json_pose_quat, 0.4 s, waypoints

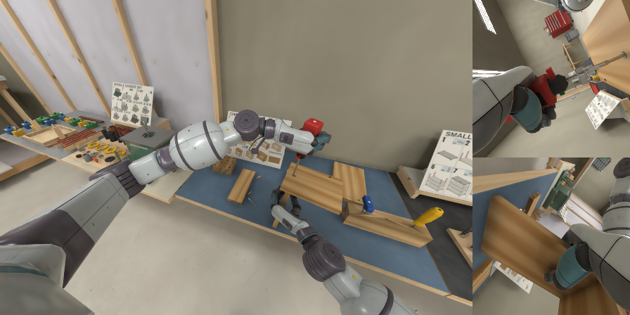R 664 -9 932, 100 3 2, -3 100 0, 11, tips 21 40 153, 27 72 154, 5 71 154. L 715 -70 1183, 70 -71 -8, 70 71 -10, 0, tips 13 -55 141, 27 -38 131, 7 -43 97. Base. Head 22 38. Camera 199 32 1447, 73 29 -62, 37 -93 0
{"right": {"position": [0.664, -0.009, 0.932], "rotation": [0.712, -0.009, 0.702, 0.010], "gripper": 0.011, "thumb": [0.021, 0.040, 0.153], "index": [0.027, 0.072, 0.154], "middle": [0.005, 0.071, 0.154]}, "left": {"position": [0.715, -0.070, 1.183], "rotation": [0.612, 0.249, 0.691, -0.291], "gripper": 0.000, "thumb": [0.013, -0.055, 0.141], "index": [0.027, -0.038, 0.131], "middle": [0.007, -0.043, 0.097]}, "base": [0.000, 0.000, 0.000], "head": [0.378, 0.666]}

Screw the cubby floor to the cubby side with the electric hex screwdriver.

{"right": {"position": [0.663, -0.008, 0.931], "rotation": [0.712, -0.010, 0.702, 0.010], "gripper": 0.000, "thumb": [0.026, 0.078, 0.136], "index": [0.029, 0.044, 0.141], "middle": [0.006, 0.059, 0.147]}, "left": {"position": [0.715, -0.070, 1.181], "rotation": [0.616, 0.245, 0.687, -0.296], "thumb": [0.018, -0.076, 0.132], "index": [0.027, -0.035, 0.128], "middle": [0.009, -0.039, 0.093]}}
